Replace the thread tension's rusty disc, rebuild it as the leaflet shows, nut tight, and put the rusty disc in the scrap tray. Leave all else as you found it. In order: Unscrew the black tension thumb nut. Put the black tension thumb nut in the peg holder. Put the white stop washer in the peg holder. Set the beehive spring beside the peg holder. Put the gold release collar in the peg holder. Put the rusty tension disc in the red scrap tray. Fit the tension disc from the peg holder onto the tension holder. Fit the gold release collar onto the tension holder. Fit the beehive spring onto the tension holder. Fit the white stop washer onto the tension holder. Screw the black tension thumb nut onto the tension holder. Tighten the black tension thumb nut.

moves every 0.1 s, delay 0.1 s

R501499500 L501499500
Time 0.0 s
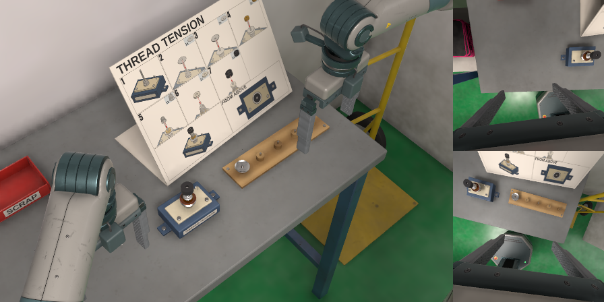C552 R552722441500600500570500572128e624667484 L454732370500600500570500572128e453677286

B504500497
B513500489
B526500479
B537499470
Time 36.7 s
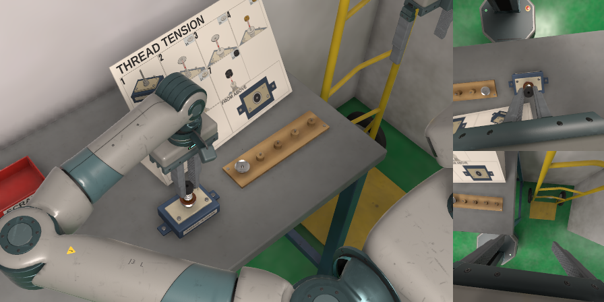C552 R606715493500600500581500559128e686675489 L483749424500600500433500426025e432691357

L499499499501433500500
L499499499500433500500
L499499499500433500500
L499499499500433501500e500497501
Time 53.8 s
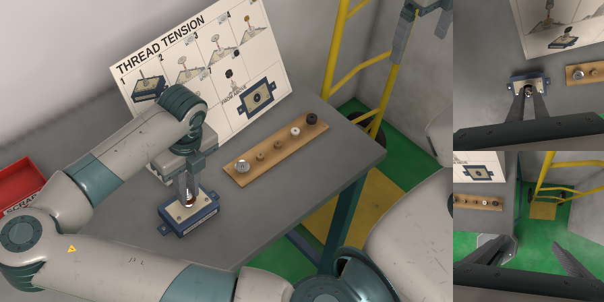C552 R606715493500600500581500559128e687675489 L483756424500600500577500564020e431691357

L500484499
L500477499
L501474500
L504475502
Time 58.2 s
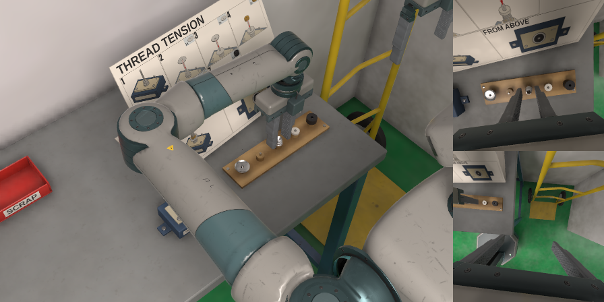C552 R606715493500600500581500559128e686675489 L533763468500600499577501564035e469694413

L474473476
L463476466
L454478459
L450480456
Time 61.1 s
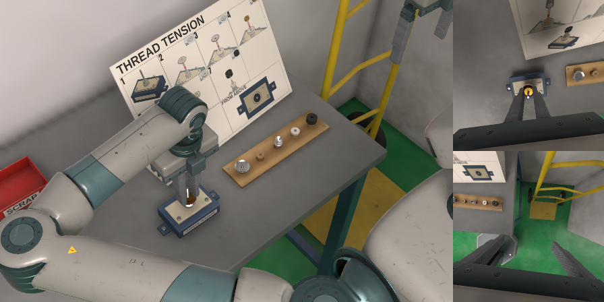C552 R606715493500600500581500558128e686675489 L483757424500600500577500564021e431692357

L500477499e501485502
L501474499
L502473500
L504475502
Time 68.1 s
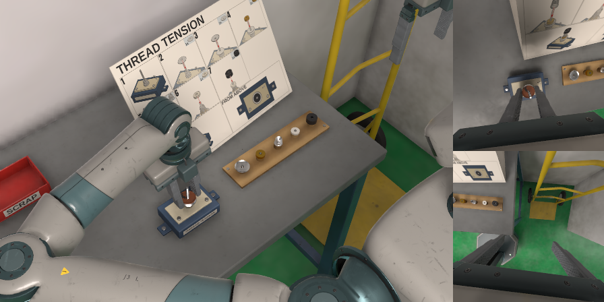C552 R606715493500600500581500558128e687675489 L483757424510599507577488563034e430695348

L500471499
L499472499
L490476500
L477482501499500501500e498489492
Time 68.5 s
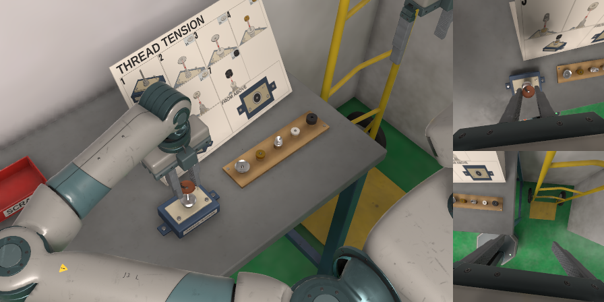C552 R606715493500600500581500559128e687675489 L483747424509599507577488563034e429690349

L461489503e498493488
L447497505499500502500e497496484
L438503505499500502500
L433506506499500503500
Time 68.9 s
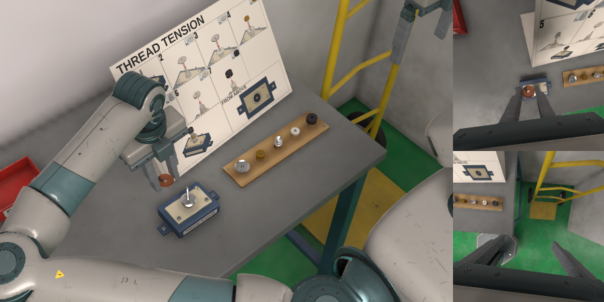C552 R606715493500600500581500559128e687675489 L470744425509599506577489563034e429688345

L432507506
L432507506499500503500
L432507506498500503500
L431507506
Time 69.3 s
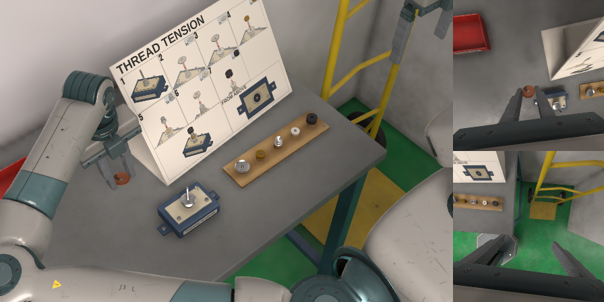C552 R606715493500600500581500558128e687675489 L447747428507600505577492563034e428689341

L431507506499499503500
L432507507499499504500
L432507507499500504500e502499518
L432507507498500504500e504498523
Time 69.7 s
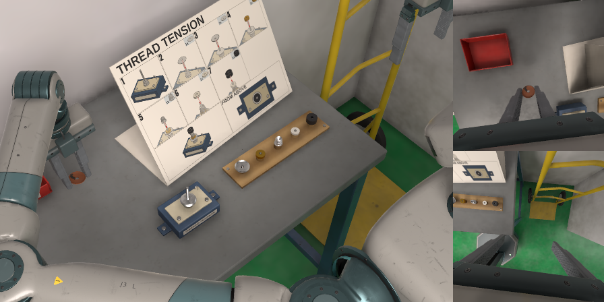C552 R606715493500600500581500559128e687675489 L423749430505600503577495564034e428690343

L432507507e505499527
L432508507499500504500e507501533
L438511506499500504500e508503535
L447515505e509503536
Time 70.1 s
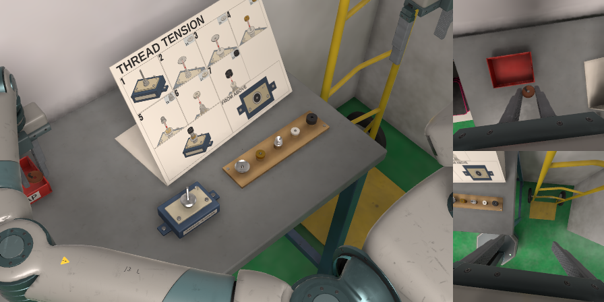C552 R606715493500600500581500558128e687675489 L398753433503600501577498564034e431690354

L462517504e509506530
L478516502
L491513501500500502500
hold
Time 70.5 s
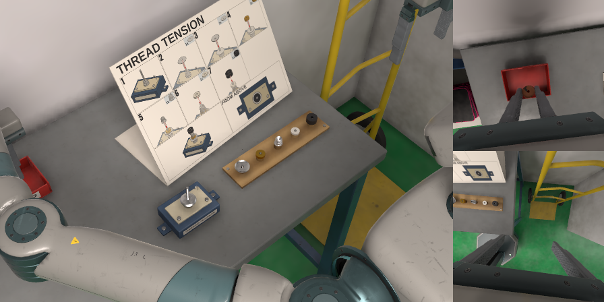C552 R606715493500600500581500559128e687675489 L388758434501600500577499564034e433692361

hold
hold
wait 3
L502499499
hold
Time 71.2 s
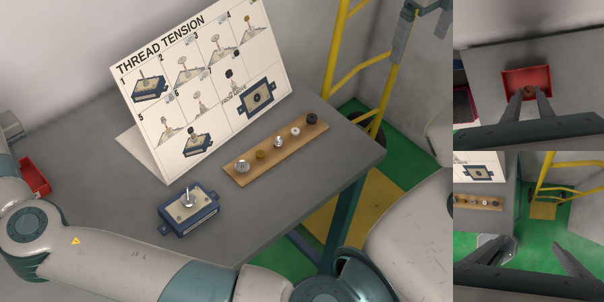C552 R606715493500600500581500558128e687675489 L388759434500600500577500564034e433692361

hold
hold
L501509499
L500518499
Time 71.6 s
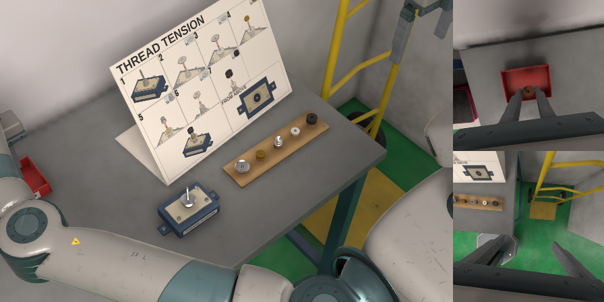C552 R606715493500600500581500559128e687675489 L388759434500600500577500564034e433692361

L500526499
L500526500
L501521499
L501513499500500500510
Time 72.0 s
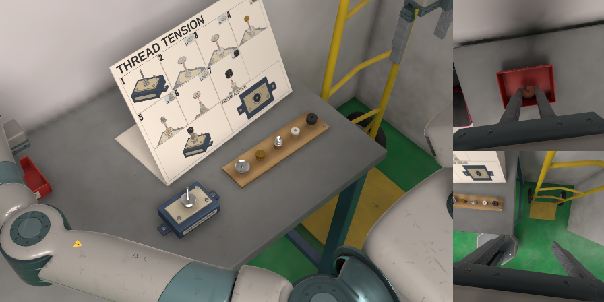C552 R606715493500600500581500559128e687675489 L388769434500600500577500564034e433697361

L501506499500500500507
hold
hold
hold
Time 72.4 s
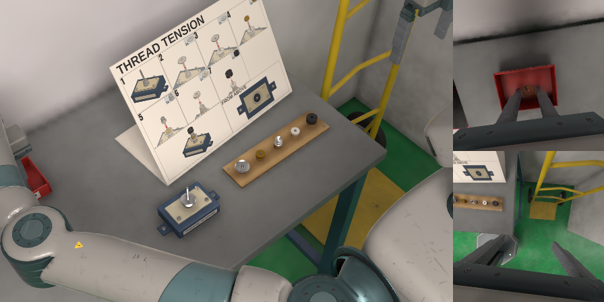C552 R606715493500600500581500559128e687675489 L388770434500600500577500564041e433698362

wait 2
L501490499
L501479499
L502465499
L506457497
L517454493e494478485
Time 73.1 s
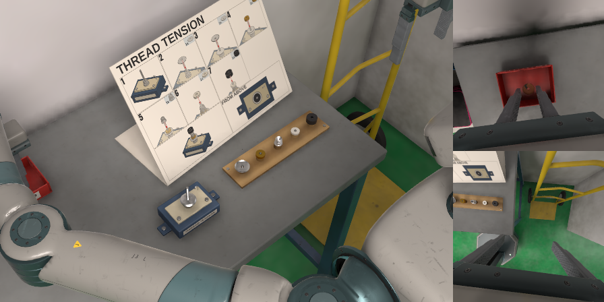C552 R606715493500600500581500559128e687675489 L388765434500600500577500564041e433695361

L530458487e492480474
L545467482e491485462
L556476477e491491459
L562483476
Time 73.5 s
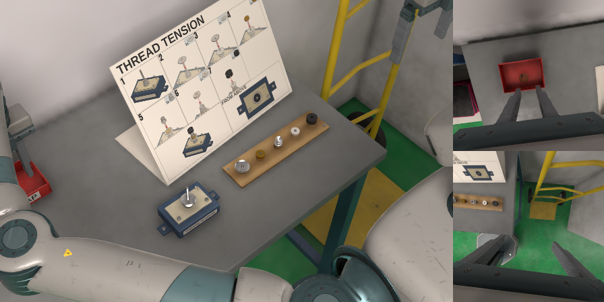C552 R606715493500600500581500559128e687675489 L396751431499600500577501564041e430689352

L565487478
L568490484
L570493490500500499505
L572496497
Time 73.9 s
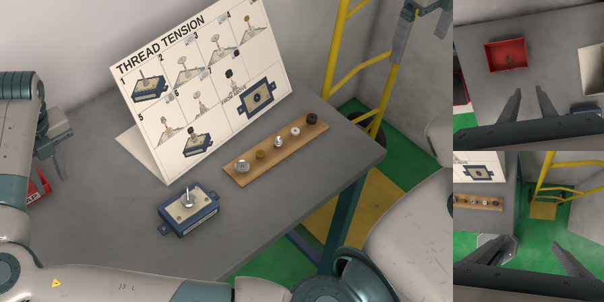C552 R606715493500600500581500558128e687675489 L420746424499600500577501564041e428687339

L573498503e501499510
Re498501501 L573500509e502498521
L572501513e504499528
L571504517e506502536
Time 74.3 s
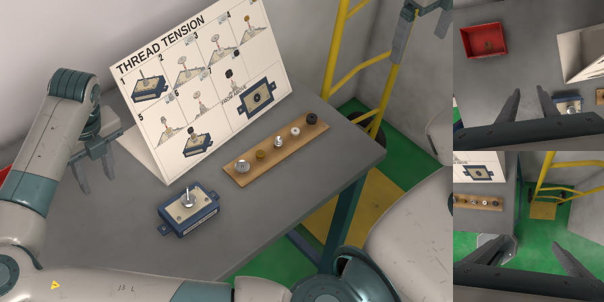C552 R606715493500600500581500558128e687674489 L441745425498600500577501564046e428687341

L570504520e509502544
L569506523e511502547
L568506524e514501550
L567506525
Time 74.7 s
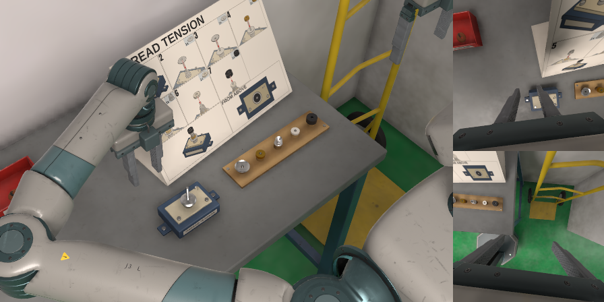C552 R606715493500600500581500559128e687675489 L465747431499600500577501564046e431687354

L566505526
L566506526
L566507526
L564510525
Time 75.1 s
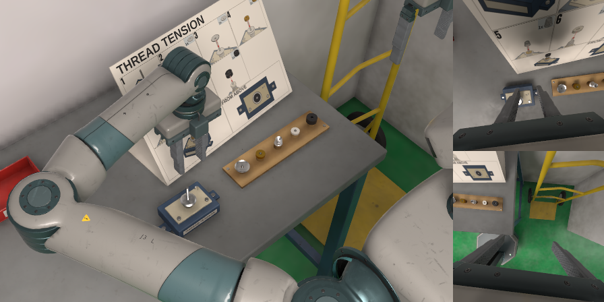C552 R606715493500600500581500559128e686675489 L487749441499600500577501564046e437687373

L561513524
L549522519
L536531513e520518527
Re499499501 L520534507
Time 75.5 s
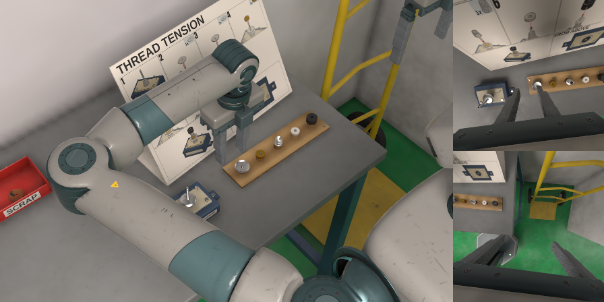C552 R607715493500600500581500558128e686675489 L508753449499600499577501564046e447690390

L509530502
L502524499
L500516499
hold
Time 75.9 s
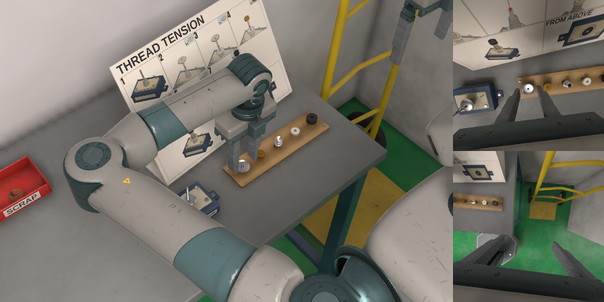C552 R606715493500600500581500559128e686675489 L513765451500600499577501564046e451698394

hold
hold
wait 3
L499500498
hold
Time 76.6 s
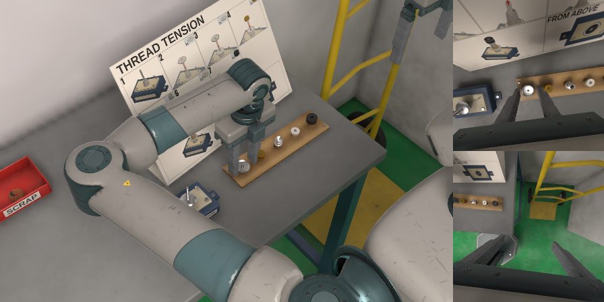C552 R606715493500600500581500558128e687675489 L513766451500600500577500564046e450698394

hold
hold
L500499499500500500460
L500499499500500500460
L500499499500500500460
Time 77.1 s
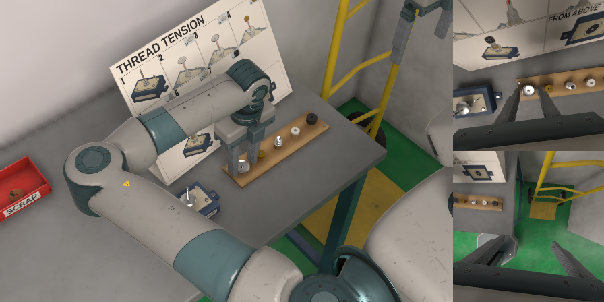C552 R606715493500600500581500559128e686675489 L512767451500600500577500564044e450698393

L499499499500500500490
L499497499500500500490
L500491499500500500490
L499483498
L496475495e496482497
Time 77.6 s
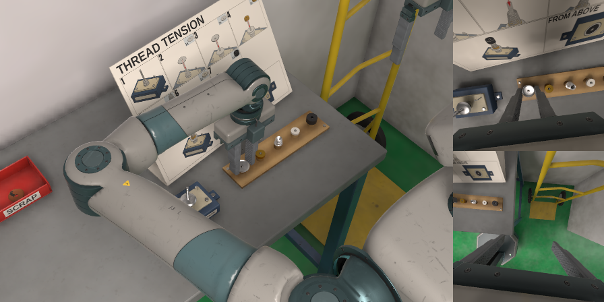C552 R606715493500600500581500559128e686675489 L512765451500600499577501564034e450697394

Re498501501 L491470490
L480468480
L470467470
L460469462
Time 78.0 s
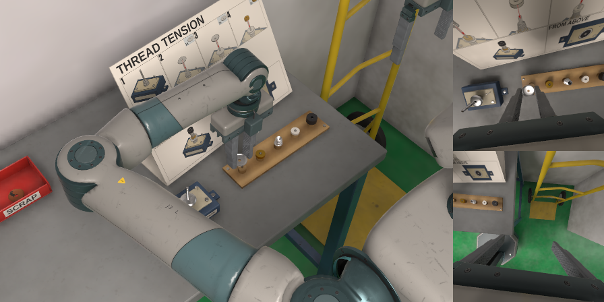C552 R606715493500600500581500559128e686675489 L510757449499600500577501564034e448691391

L456469458
L455471457
L456474458
L462482462
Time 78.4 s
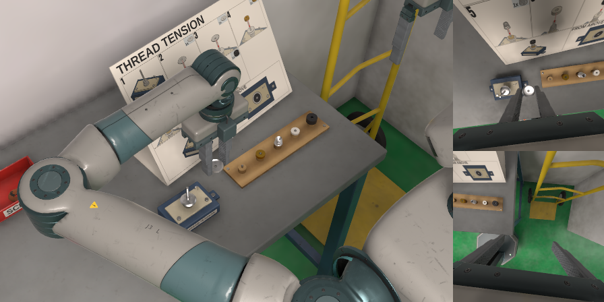C552 R606715493500600500581500559128e686675489 L494746434500600500577500564034e436685369

L468492469
L479502479
L489508488
L496508495500500500500
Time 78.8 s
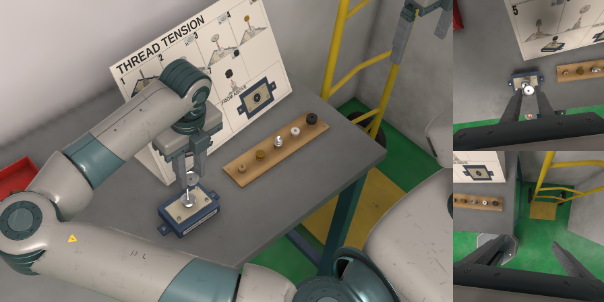C552 R606715493500600500581500558128e687675489 L484743425500600500577500564034e432684359

hold
hold
hold
L500502499
L500504499
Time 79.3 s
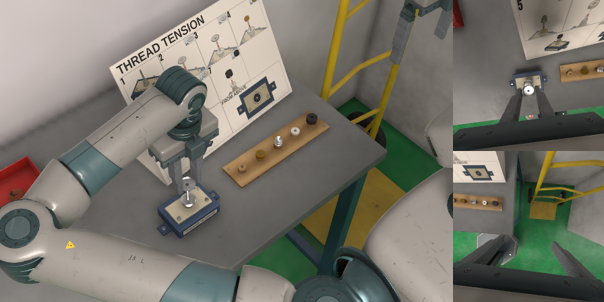C552 R606715493500600500581500559128e686675489 L483745424500600500577500564034e432686357

L500507499
L500507499
L500510499
L500513499
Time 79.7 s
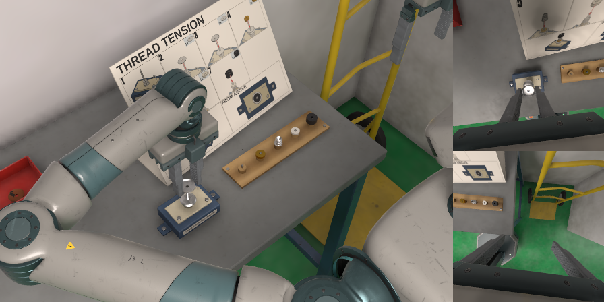C552 R606715493500600500581500559128e686675489 L483747424500600500577500564034e432687357

L500516498
L500518498
L500518499
L500516499
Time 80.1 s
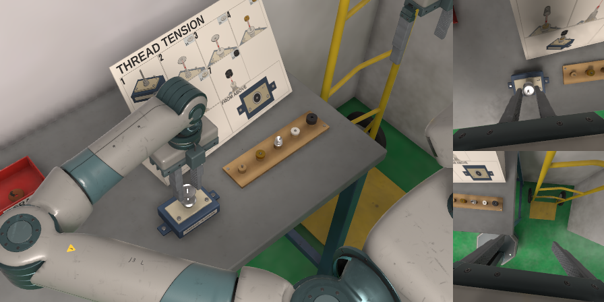C552 R606715493500600500581500559128e686675489 L483752424500600500577500564034e431690357

L500512499
L500508499500500500512
hold
L500501499
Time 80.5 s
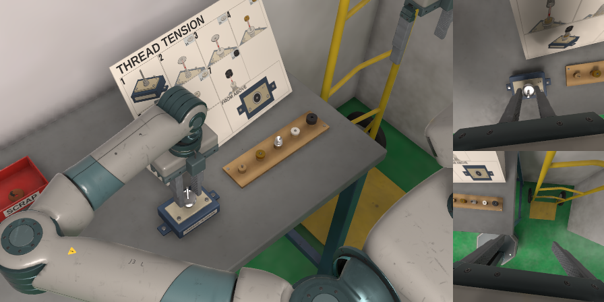C552 R606715493500600500581500559128e686675489 L483757424500600500577500564042e431693357

hold
hold
hold
L500490499
L500481499
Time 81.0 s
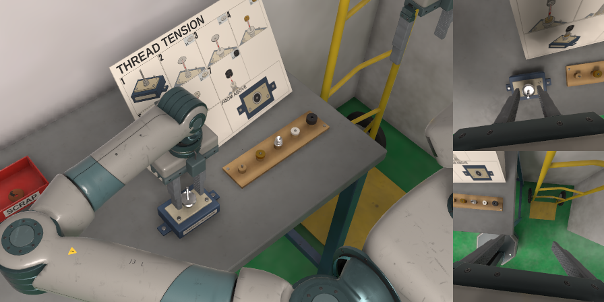C552 R606715493500600500581500559128e686675489 L483757424500600500577500564046e431693357

L500470499
L502466500
L507470505
L514479511500500500488e507484520
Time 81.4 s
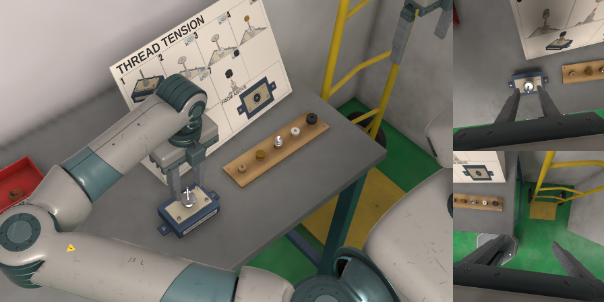C552 R606715493500600500581500559128e686675489 L483748424500600500577500564046e431689357

L525492522
L535501531
L544509538
L548513541
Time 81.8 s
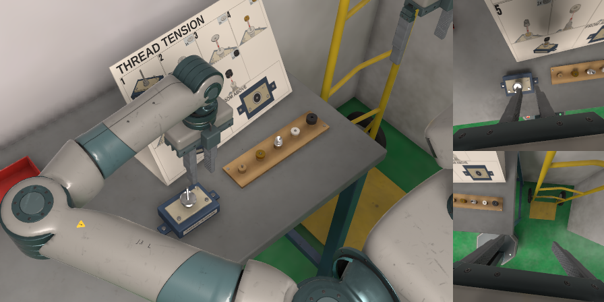C552 R606715493500600500581500558128e686675489 L494746434500600499577501564034e437685372

L549515542
L549515543
L549516543
L547518541
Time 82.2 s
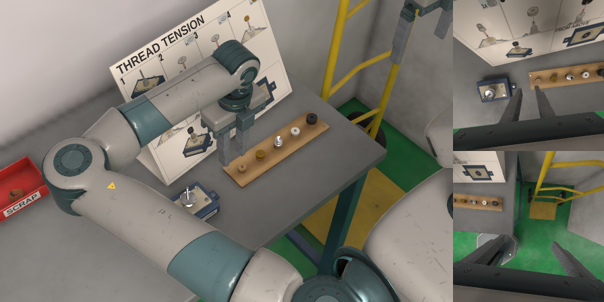C552 R606715493500600500581500559128e686675489 L508751447500600499577501564034e445688387

L540523534
L531527526
L518527515e517515517
L508525507
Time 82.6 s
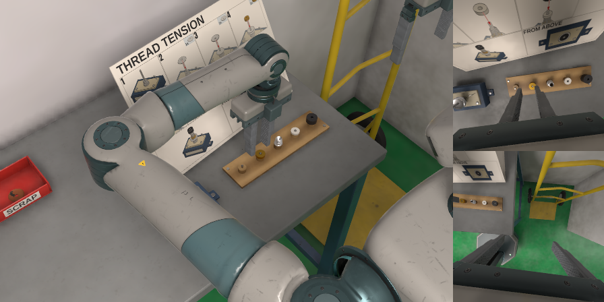C552 R607715493500600500581500558128e686675489 L522759459500600499577501564034e457692402

L501520501
L499515499
hold
L500503499
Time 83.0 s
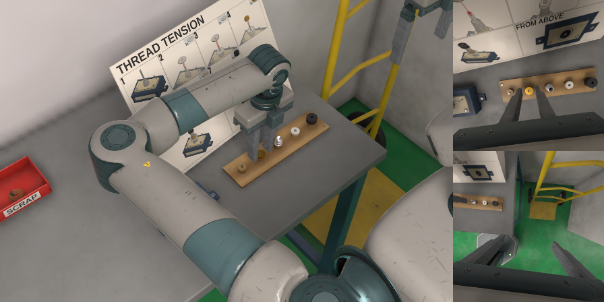C552 R606715493500600500581500559128e686675489 L523766460500600499577501564034e459696404

L500500499
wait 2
L500499499
L501500499500500500466
hold
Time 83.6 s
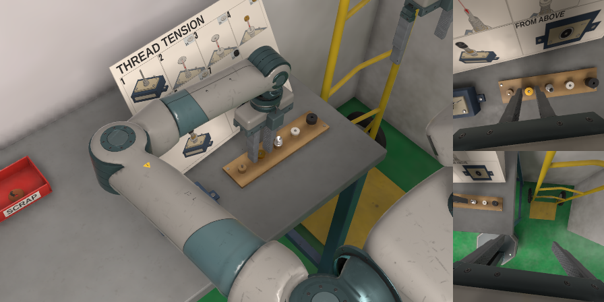C552 R607715493500600500581500558128e686675489 L523766460500600500577500564034e459697404

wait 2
L500498499
L500491499
L499483498
L496475495
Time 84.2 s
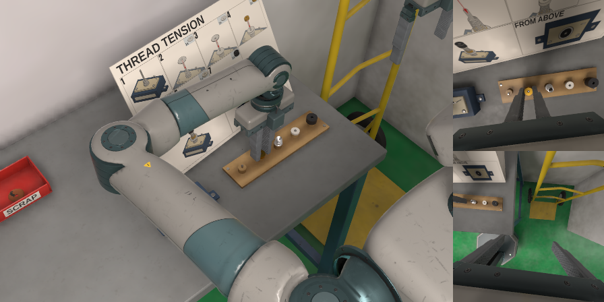C552 R606715493500600500581500559128e686675489 L523766460500600499577501564021e459697404

L491471490
L479470480
L467471470
L457474461
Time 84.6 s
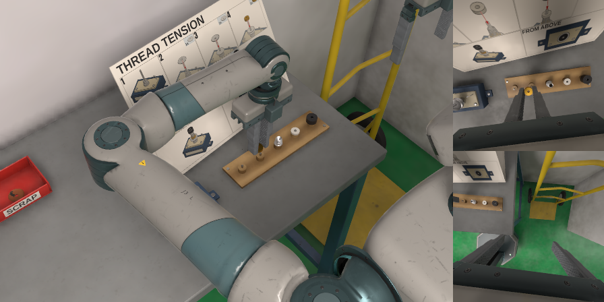C552 R607715493500600500581500559128e686675489 L520757457500600500577500564021e456692401

L452475456e463486451
L451476454e464485446
L451476454
L452478454
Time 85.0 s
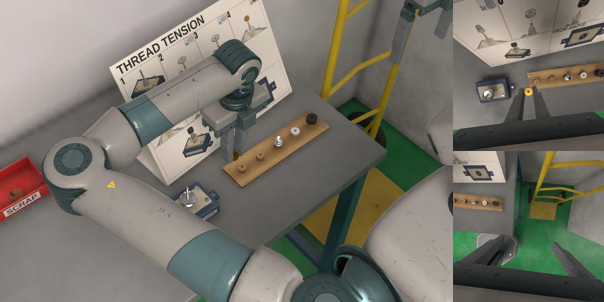C552 R606715493500600500581500559128e687674489 L505748444500600500577500564021e444687385

L452479456
L457487460
L465496467
L478505478
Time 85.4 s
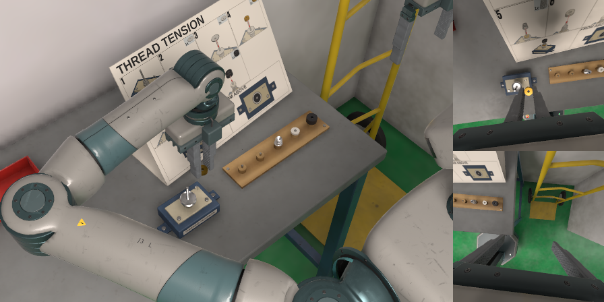C552 R606715493500600500581500559128e686676489 L488742428500600500577500564021e433684361

L488510488
L496508495
hold
hold
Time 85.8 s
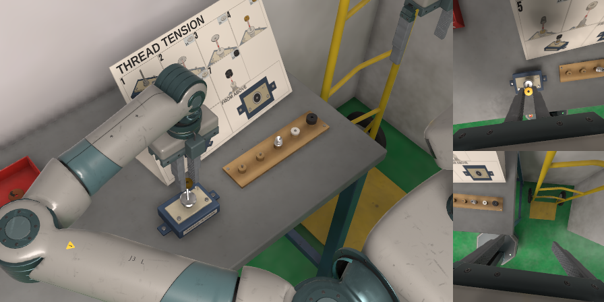C552 R606715493500600500581500558128e686676489 L483744424500600499577500564021e432686357

hold
L500502499
L499505499
L499507499
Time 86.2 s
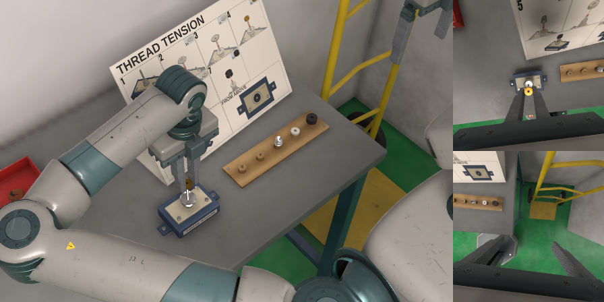C552 R606715493500600500581500559128e686676489 L483745424500600500577500564021e432686357

L500507499
L500509499
L500512499
L500515499
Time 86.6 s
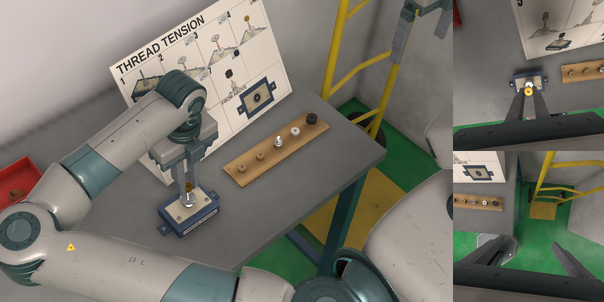C552 R606715493500600500581500559128e686676489 L483749424500600499577501564021e432689357

L500517499
L500517498e500507499
L500516498
L500512498501500500500
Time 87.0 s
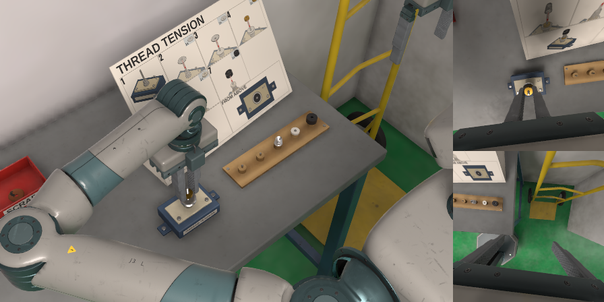C552 R606715493500600500581500558128e686675489 L483754424500600499577501564021e431691357

L501509499501500500513
hold
hold
hold
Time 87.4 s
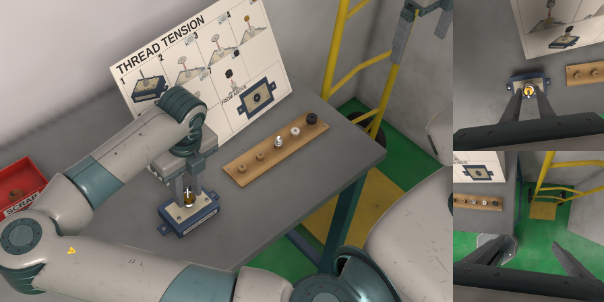C552 R606715493500600500581500558128e687675489 L483757424500600500577500564034e431692356

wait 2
L500490499
L500481499
L500470499
L502467500
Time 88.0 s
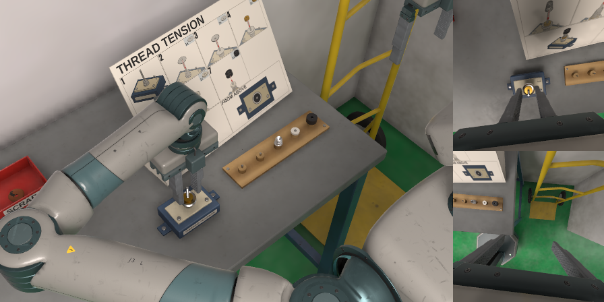C552 R606715493500600500581500559128e687675489 L483753424500600500577500564034e431691356

L509471507
L518481514
L530493526
L540502535
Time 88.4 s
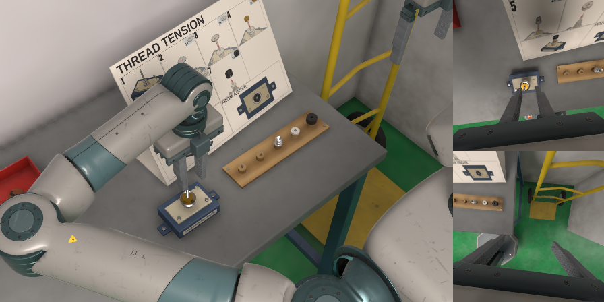C552 R606715493500600500581500559128e687675489 L488744428500600500577500564034e434686364

L547508541e527502560
L551511543e532503562
L552511544e535503560
L552512543
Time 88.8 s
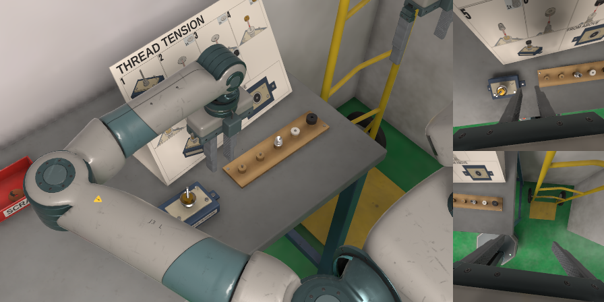C552 R606715493500600500581500559128e687675489 L502747441500600499577501564034e441686379

L551512543
L551513544
L550514544
L549516541
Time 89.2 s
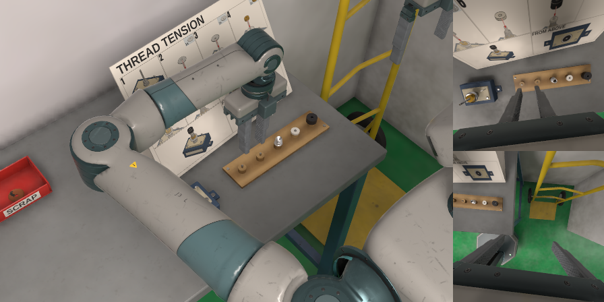C552 R606715493500600500581500559128e686675489 L520752456500600499577501564034e454688398

L540521534
L530525525
L517527514
L507526506
